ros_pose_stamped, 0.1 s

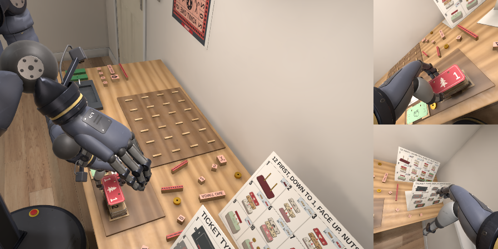R 572 -215 466, 0 0 -100, 100 0 0, 96, tips 15 -12 123, 21 106 124, 4 106 125, -13 107 122, -28 104 102. L 448 27 92, 2 2 -100, -82 -58 -3, 47, tips 14 -13 125, 24 -75 125, 6 -76 125, -10 -43 56, -22 -42 51. Base. Camera 730 -554 882, -8 77 -64, 98 18 10
right_pose: {position: {x: 0.5720, y: -0.2146, z: 0.4659}, orientation: {x: -0.707, y: -0.707, z: 0.000, w: 0.000}}
right_gripper: {position: 0.0960}
right_thumb: {thumb_x: 0.0150, thumb_y: -0.0120, thumb_z: 0.1231}
right_index: {index_x: 0.0211, index_y: 0.1057, index_z: 0.1242}
right_middle: {middle_x: 0.0040, middle_y: 0.1063, middle_z: 0.1253}
right_ring: {ring_x: -0.0125, ring_y: 0.1067, ring_z: 0.1216}
right_little: {little_x: -0.0281, little_y: 0.1044, little_z: 0.1022}
left_pose: {position: {x: 0.4484, y: 0.0266, z: 0.0917}, orientation: {x: -0.888, y: 0.461, z: -0.005, w: 0.012}}
left_gripper: {position: 0.0475}
left_thumb: {thumb_x: 0.0144, thumb_y: -0.0131, thumb_z: 0.1246}
left_index: {index_x: 0.0238, index_y: -0.0755, index_z: 0.1253}
left_middle: {middle_x: 0.0065, middle_y: -0.0756, middle_z: 0.1252}
left_ring: {ring_x: -0.0099, ring_y: -0.0433, ring_z: 0.0556}
left_little: {little_x: -0.0220, little_y: -0.0421, little_z: 0.0507}
base: {forward: 0.0000, left: 0.0000, turn_left: 0.000}

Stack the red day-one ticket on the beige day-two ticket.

right_pose: {position: {x: 0.5720, y: -0.2141, z: 0.4661}, orientation: {x: -0.707, y: -0.707, z: 0.000, w: 0.000}}
right_thumb: {thumb_x: 0.0149, thumb_y: -0.0120, thumb_z: 0.1231}
left_pose: {position: {x: 0.4497, y: 0.0273, z: 0.0886}, orientation: {x: -0.888, y: 0.460, z: -0.005, w: 0.012}}
left_gripper: {position: 0.0327}
left_thumb: {thumb_x: 0.0155, thumb_y: -0.0264, thumb_z: 0.1234}
left_index: {index_x: 0.0231, index_y: -0.0687, index_z: 0.1244}
left_middle: {middle_x: 0.0063, middle_y: -0.0702, middle_z: 0.1241}
left_ring: {ring_x: -0.0100, ring_y: -0.0435, ring_z: 0.0555}
left_little: {little_x: -0.0216, little_y: -0.0421, little_z: 0.0506}
